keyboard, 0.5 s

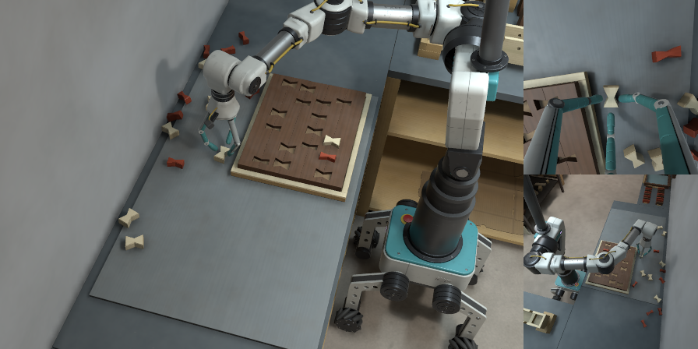R -71 1419 1252, 0 100 0, -59 0 81, 36, tips 0 -24 199, 21 12 199, -21 12 200. Base. Camera 2259, 2 78 63, 100 -2 0

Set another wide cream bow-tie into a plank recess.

> f7 x19 thumb 0 9 0 index -7 -3 0 middle 8 -5 0
